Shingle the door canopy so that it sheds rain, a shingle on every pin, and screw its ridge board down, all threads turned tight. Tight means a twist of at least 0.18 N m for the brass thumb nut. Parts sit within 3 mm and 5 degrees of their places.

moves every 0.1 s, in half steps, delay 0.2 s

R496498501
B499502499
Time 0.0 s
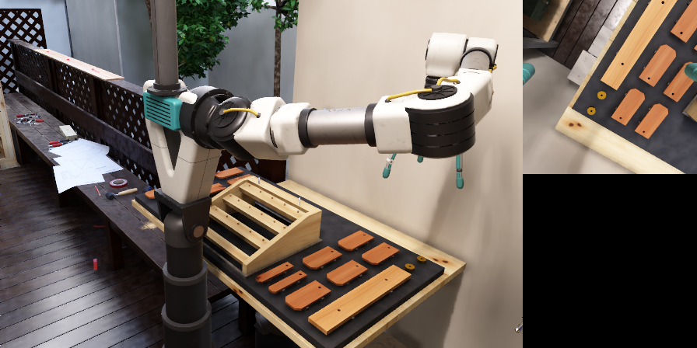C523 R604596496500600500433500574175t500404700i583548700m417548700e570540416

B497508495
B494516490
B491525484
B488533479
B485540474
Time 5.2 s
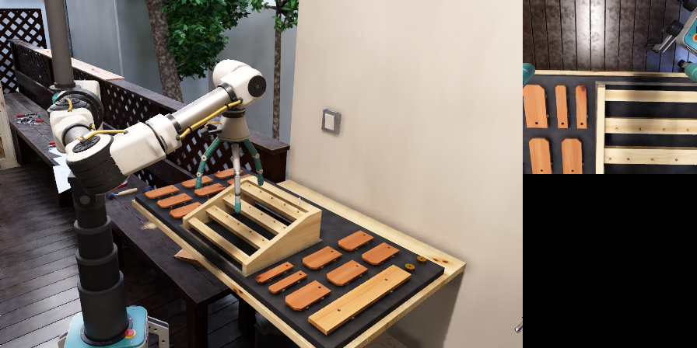C523 R486615502500600500481500598175t500404700i583548700m417548700e422577451

R488504525500496500500t500502500i498499500m502499500
R478512549501490502500t500505500i496498500m504498500
R466522581501480502500i496498500m504498500
R455528605504472502500t500505500i496498500m504498500
R446534624505464504500t500505500i496498500m504498500
R438536634508456504500t500502500i499500500m501500500
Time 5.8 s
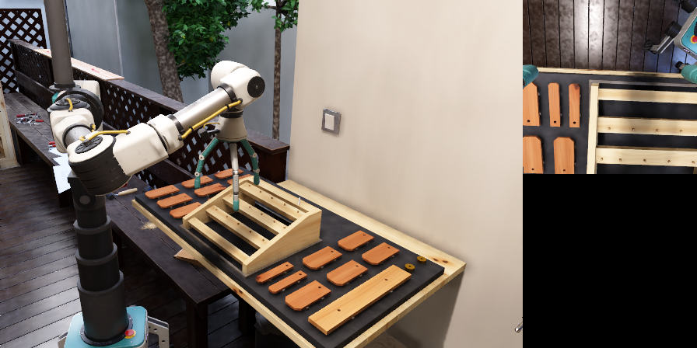C523 R483618509499600500475499597169t500409700i579546700m421546700e424578453

R434538639508450504500t500509502i488493503m512493503
R433536640509446503500t500501500i499499500m501499500
R430538639512442504500t500507501i492495502m508495502
R427536639512438504500t500496499i505503498m495503498
R427538639512436504500t500497499e557518548
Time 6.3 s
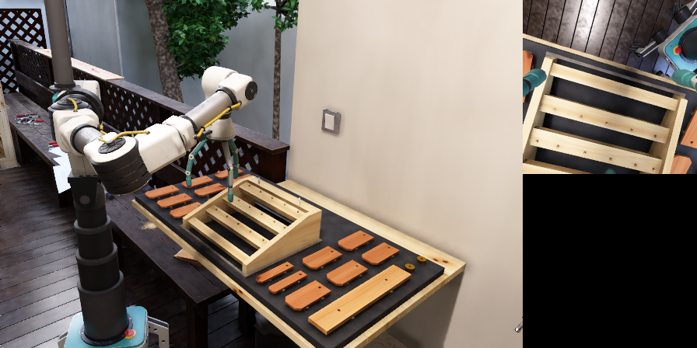C523 R473624532497600503451496587150t500417701i570541702m430541702e432580458

R426536637514434503500
R425538635514434503500i502501499m498501499
R422538635516432502500
R424544634517432500500
R423552632517432500500
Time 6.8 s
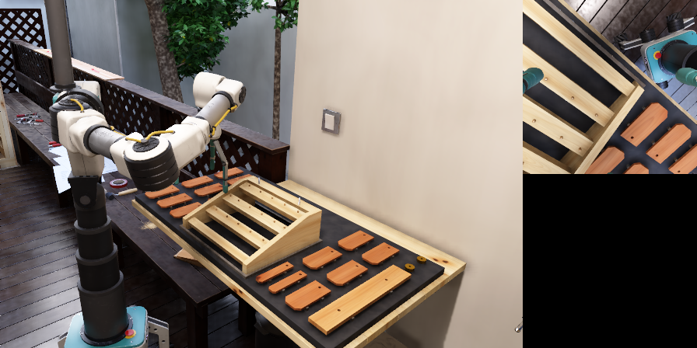C523 R460631558492599509420489559160t500413700i575543700m425543700e445583470

R425562625518434498500
R428574619518438498500
R433588608518442498500
R440602594517446496500
R450610572515452497500
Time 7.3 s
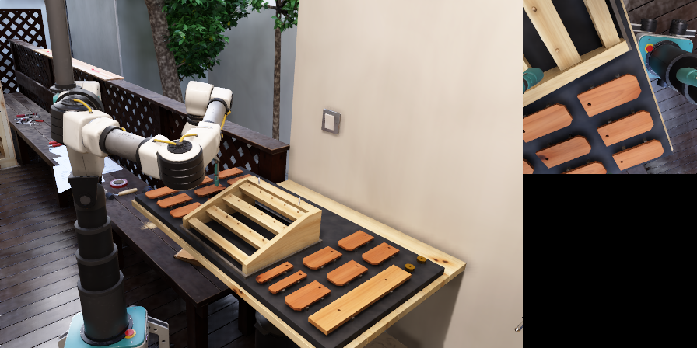C523 R447642583488598515403485518160t500413699i575543699m425543699e457591487

R461612553512460497500
R470600535509472499500
R479584522506482498500e487542499
R486556512503490498500
hold
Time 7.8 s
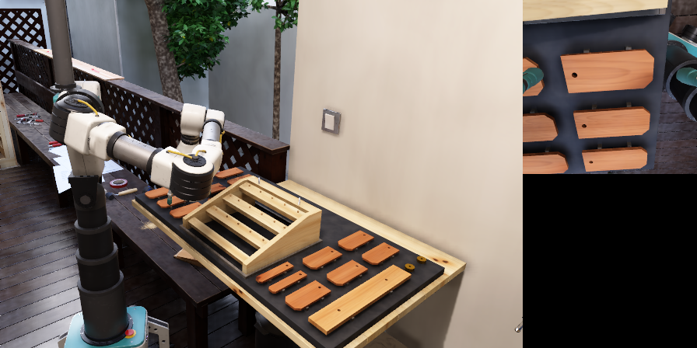C523 R438662597484597519402486487160t500413699i575543699m425543699e460604497

R497512502502498499500
hold
hold
hold
R497498502
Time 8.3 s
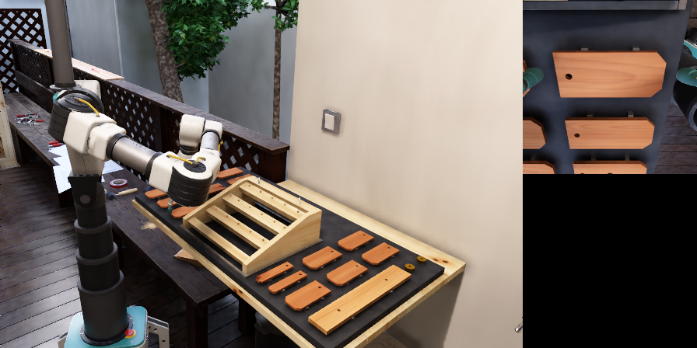C523 R437669598484597520402487482160t500413699i575543699m425543699e459607497

hold
R495498503
R493496504
hold
hold
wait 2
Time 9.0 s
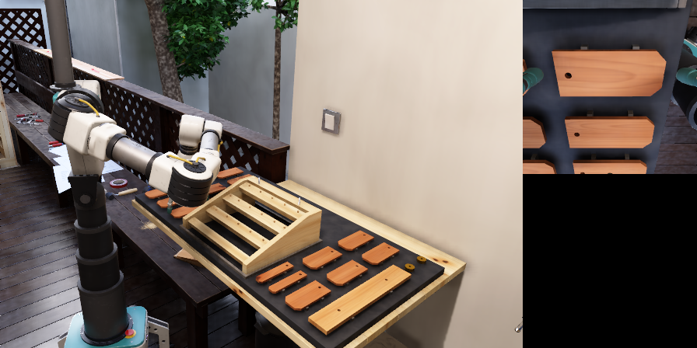C523 R436669599484597520402487482160t500413699i575543699m425543699e459607497

R498512504
R496526505
R494534506
R493532504
R493520504
hold
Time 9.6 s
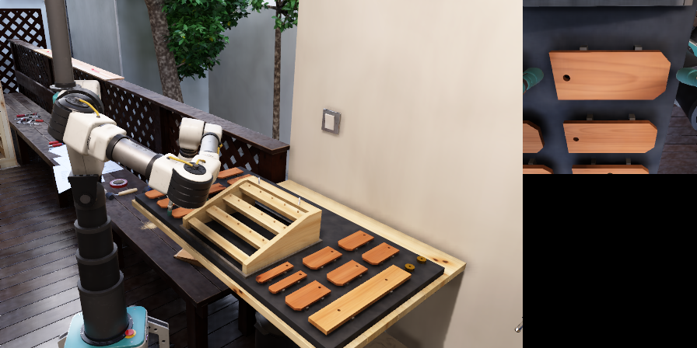C523 R436672599484597520402487482160t500413699i575543699m425543699e459609497

hold
hold
hold
Rt500510500i492495500
hold
Rt500508500i493496500
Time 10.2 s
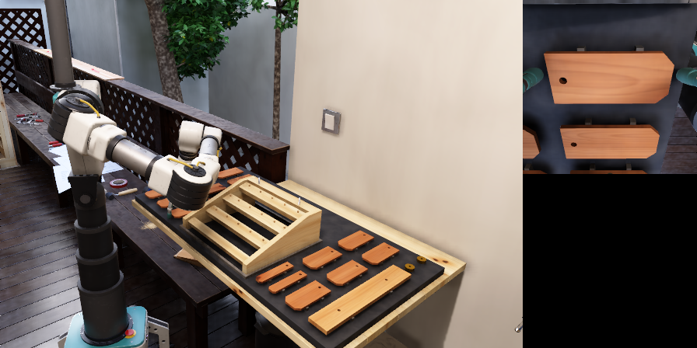C523 R436674600484597520402487482160t500414700i575543699m425543699e458610498

Ri497498500
Rt500504500i495497500
Rt500505500i494495500
Rt500506500i493494501
Rt500506501i493492502
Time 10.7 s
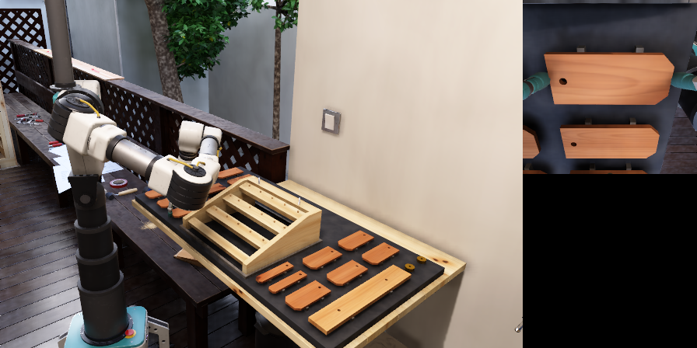C523 R436674600484597520402487482148t500423699i567540699m425543699e458610498

Rt500506502i493490503
Ri493488503
hold
hold
hold
R498476501499498498500
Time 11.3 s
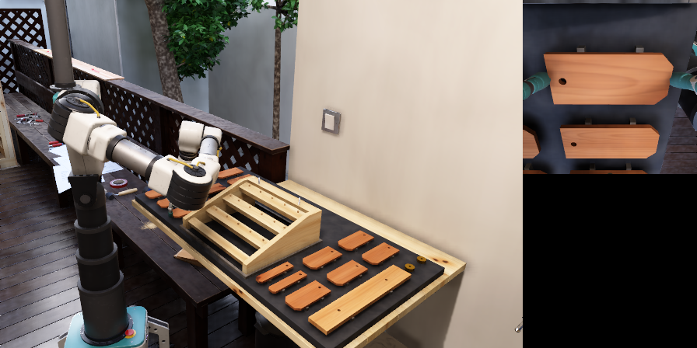C523 R435674600484597520402487482148t500423700i567538700m425543699e458610498

R499452498501498497500
R504420488504498492500
R507404478506500491500
R505420479507500493500
R503448486
hold
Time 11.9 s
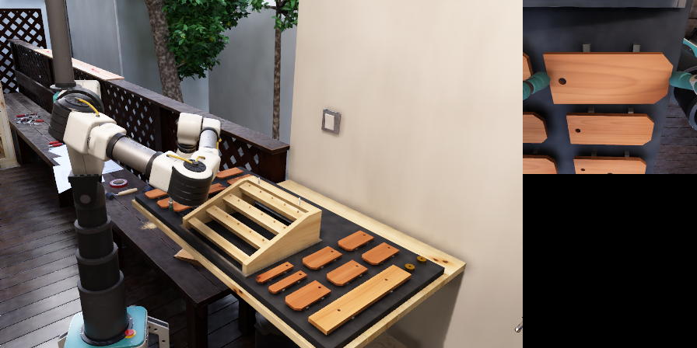C523 R436665598486597521402490481148t500423700i567538700m425543699e459606496

hold
hold
hold
R501482494501500497500
R508466483502500496500
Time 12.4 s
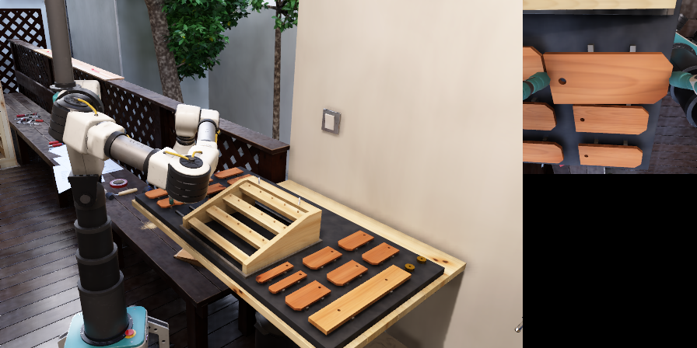C523 R437659596488596523402492481148t500423700i567538700m425543699e459602493

R521460457506500491500
R533468432509500489500
R547486408512500485500
R553502396513500484500
R553516399512500485500
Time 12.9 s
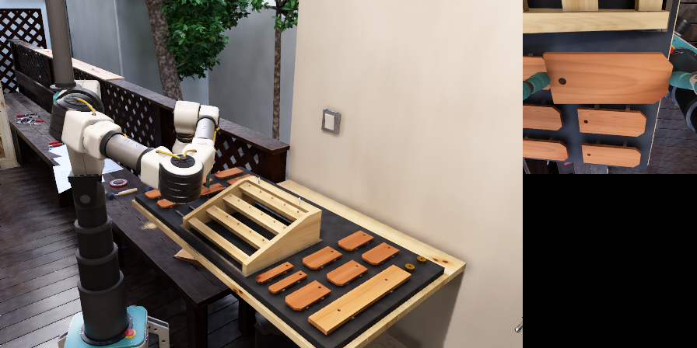C523 R441654590492596527402497481148t500423700i567538700m425543699e455600486

R549526411510500486500
R539534437508500490500
R530538463504500492500
R518528483
hold
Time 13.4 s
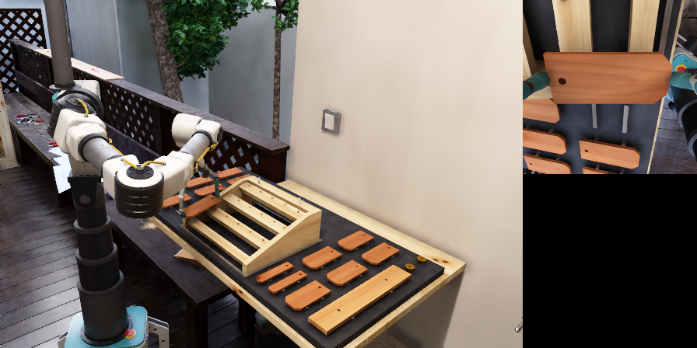C523 R452659573500594534402507481148t500423700i567538700m425543699e435597462

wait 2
R497500502
hold
R497500502
R499506503501500502500
R499516503504500502500e486498490
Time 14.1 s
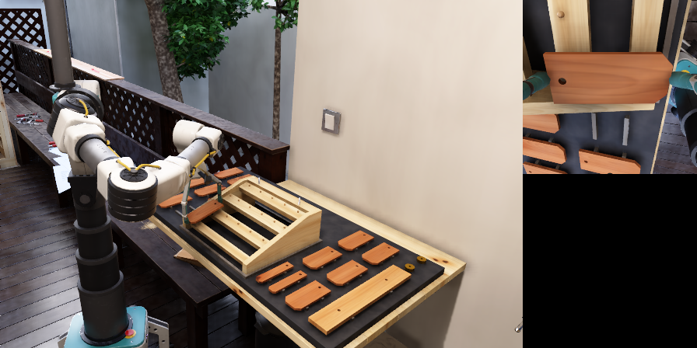C523 R453661572501594534402508481148t500423700i567538700m425543699e434598461

R502520503e487496487
R502522503e489500491
R502516503
R501512504
hold
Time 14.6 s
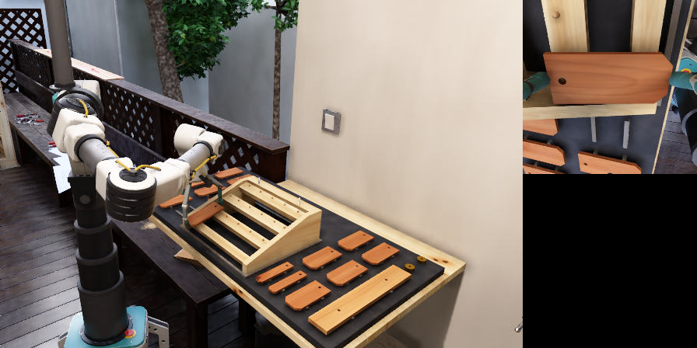C523 R453664572500593536402508481148t500423700i567538700m425543699e433598461

hold
R497500502
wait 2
Rt500490500i508505500
Rt500491500
Rt500490500i509506499
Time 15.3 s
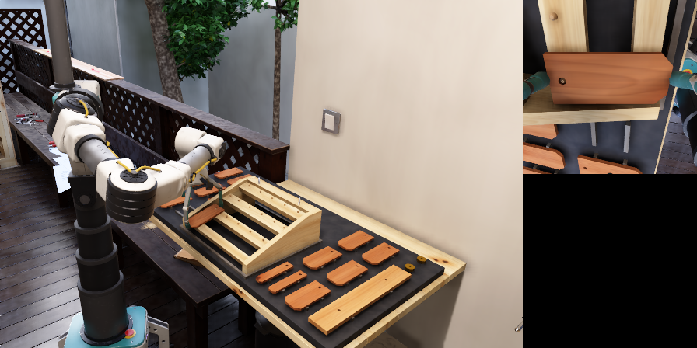C523 R454666572500593536402508481148t500422700i567538700m425543699e433599461

Rt500497500i504503499
Rt500501500i500500499
Rt500503500i498499500
hold
Ri499500500
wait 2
R492478503498500501500t500499500i501501500
R483458507
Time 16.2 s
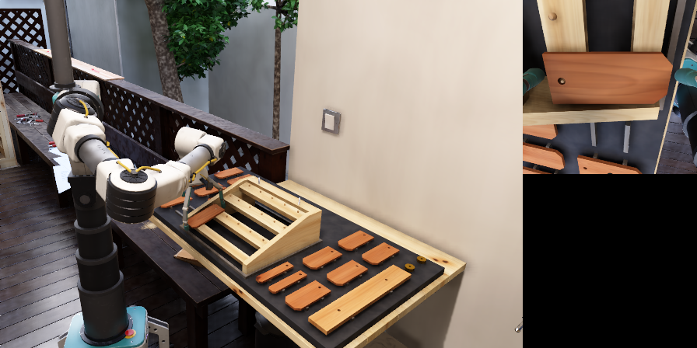C523 R453666572500593536402508481158t500415700i574542700m425543699e433599461

R464450532496500505500
R444456560494500506500
R429472591490500510500
R421488612488500511500
R419502623486500515500e610526648
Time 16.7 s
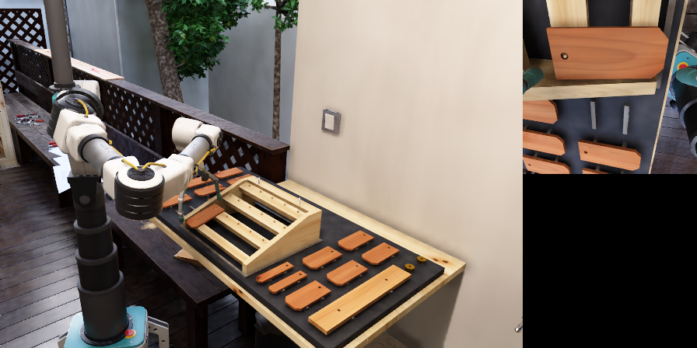C523 R448659577498594534402505481160t500414700i575543700m425543699e437598464

R418512625486502515500e599530660
R420520624486502515500e584530667
R419524623486500515500
R425528614488500511500
R430530600490500510500
